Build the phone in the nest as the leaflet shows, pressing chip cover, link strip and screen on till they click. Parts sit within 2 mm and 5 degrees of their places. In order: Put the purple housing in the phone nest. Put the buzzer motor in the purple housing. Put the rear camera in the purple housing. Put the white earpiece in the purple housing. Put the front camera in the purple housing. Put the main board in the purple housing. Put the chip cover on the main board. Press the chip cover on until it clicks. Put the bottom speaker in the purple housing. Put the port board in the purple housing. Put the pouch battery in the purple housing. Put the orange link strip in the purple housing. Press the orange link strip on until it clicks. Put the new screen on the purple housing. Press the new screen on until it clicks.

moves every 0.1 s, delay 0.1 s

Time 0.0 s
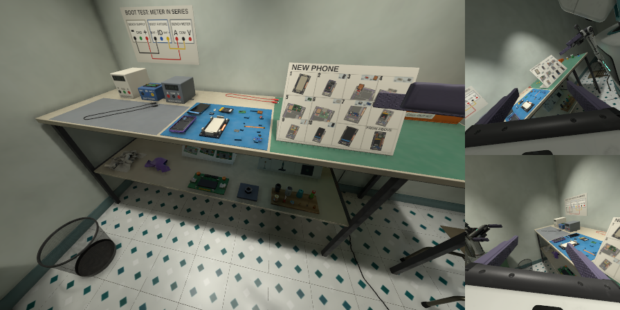C539 R555522306416507553552531579128e617591260 L442525280577507563556538427128e391595235 E489539

hold
R500499500 L500498500
R500494500e500494500 L500494500e500494500
R500488500e499488500 L500488500e501488500
R500483500e499483500 L500483500e502483499
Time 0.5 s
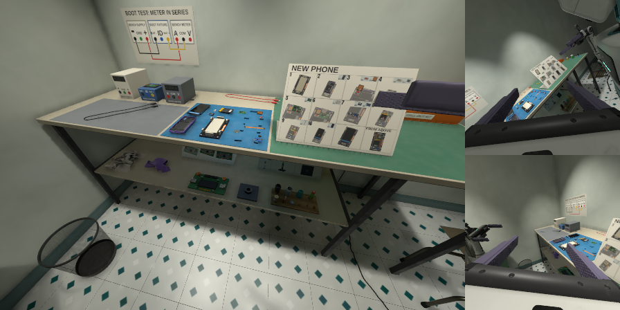C539 R555522306416507553552531579128e617592260 L442525281577507563556538427128e390596236 E489539

R500479500e501478500 L500479500e499479500
R500474500e504474501 L500474500e495474501
R500474500e504474502 L500474500e495474501
R500478500e501478501 L500478500e499478500
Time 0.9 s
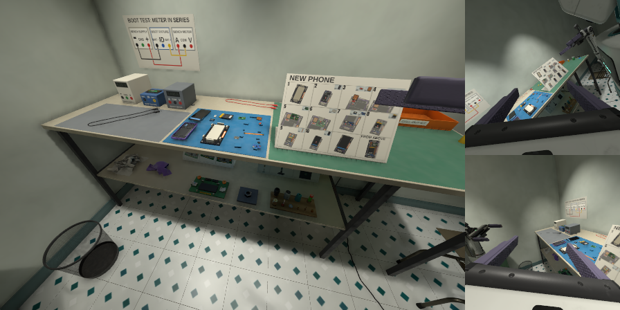C539 R555520306416507553552531579128e619589260 L442523281577507563556538427128e389593236 E489539

R500480500e499480500 L500480500e501481500
R500479500e500480500 L500480500e501480500
R500480500e499481499 L500481500e501481500
R500481500e499481499 L500481500e501481500
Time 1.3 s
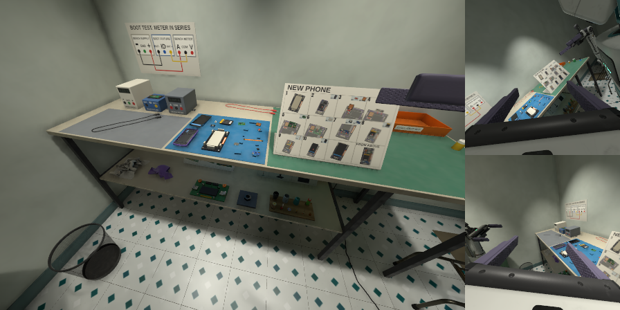C539 R555520306416507553552531579128e619589260 L442523281577507563556538427128e389593236 E489539

R500480500e500480500 L500480500e500480500
R500479500e500480500 L500479500e500479500
R500480500e499480500 L500479500e501480500
R500480500e499480500 L500479500e501480500
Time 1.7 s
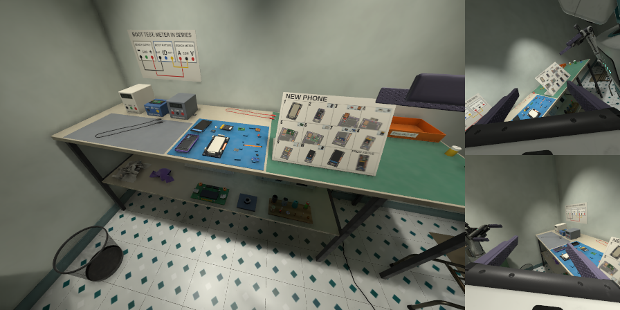C539 R555520306415507553552531579128e619590260 L442523281577507563556538427128e389593236 E489539

R500480500e500480500 L500480500e501480500
R500479500e500479500 L500480500e500480500
R500480500e500480500 L500480500e500480500
R500481500e499482500 L500481500e501481500
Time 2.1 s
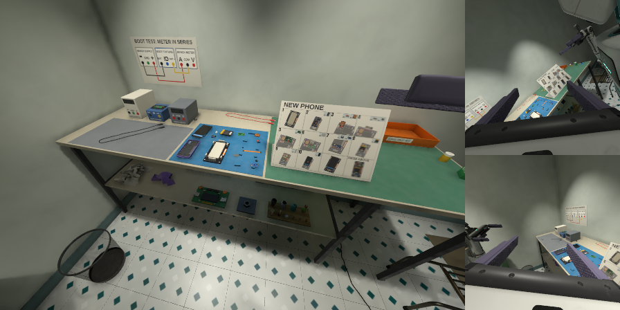C539 R555520306416507553552531579128e619589260 L442523281577507563556538427128e389594236 E489539

R500485500e496485498 L500485500e505485499
R500491500e495491498 L500491500e506491499
hold
L500499500
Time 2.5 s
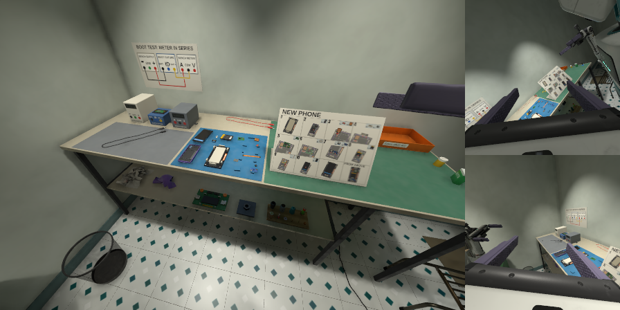C539 R555522306416507553552531579128e617592260 L442525281577507563556538427128e391596235 E489539

R500499500
hold
hold
B500500502
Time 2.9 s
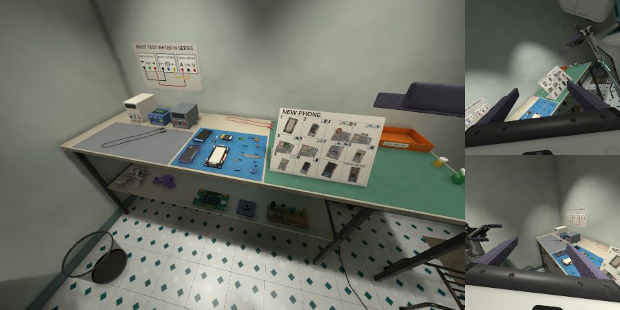C539 R555522306416507553552531579128e617591260 L442525280577507563556538427128e391595235 E489539

B503500513
L500500500 B506500529
R498500501 B509500541
R498500501 L499500500 B509500542
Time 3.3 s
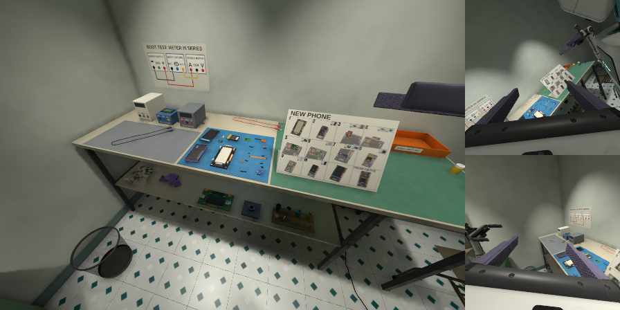C539 R554522306415507553552531579128e618591257 L442525280577507563556538427128e391595237 E489539

B507500530
B504500512
R502500499 L501500500 B508501501
B520500499
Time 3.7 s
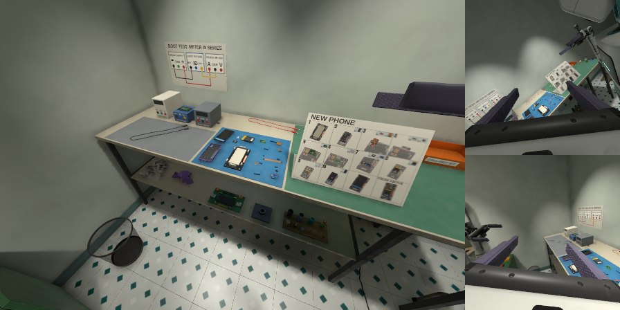C539 R555522306415507553552531579128e617591260 L442525280577507563556538427128e390595236 E489539

B534500499
B545500500
B553500500
B559500501
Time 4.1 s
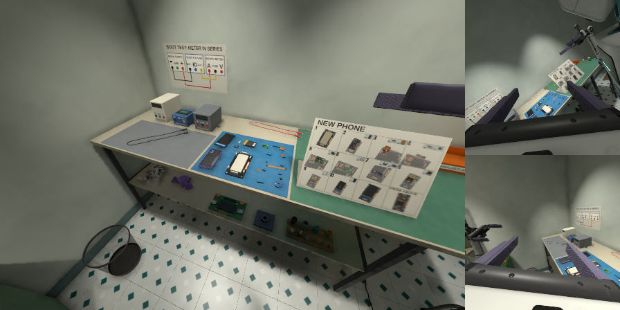C539 R555522306416507553552531579128e618591257 L442525280577507563556538427128e391595232 E489539

B562500500
B563500500
B560500500
B554500501
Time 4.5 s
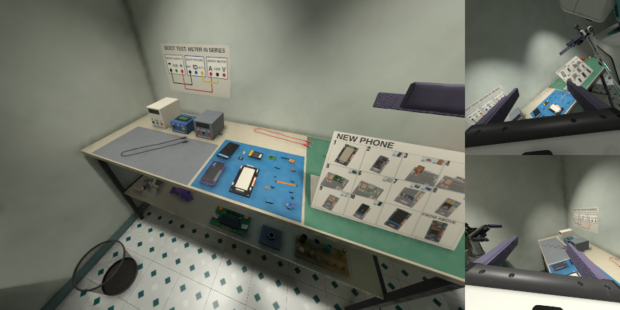C539 R555522306416507553552531579128e617591260 L442525280577507563556538427128e391595235 E489539

B545500500
B535500500
B523500500
B510500500
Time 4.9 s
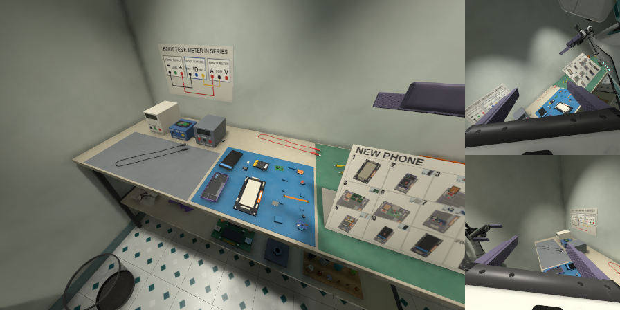C539 R555522306415507553552531579128e617591259 L442525280577507563556538426128e391595235 E489539

B502500496
B501500488
B504500478
B507500468
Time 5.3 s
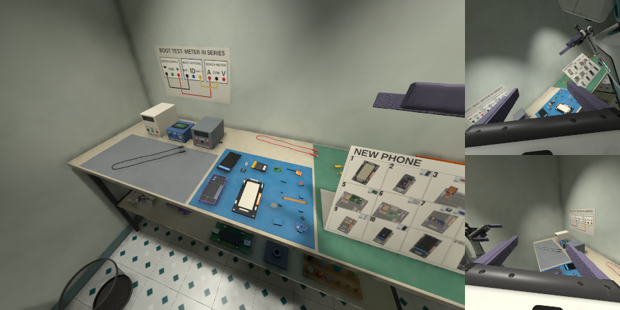C539 R555522306416507553552531579128e617591261 L442525280577507563556538427128e390595234 E489539

L501500501 B510500458
R501500499 B511500450
L501500501 B512499442
B514499436
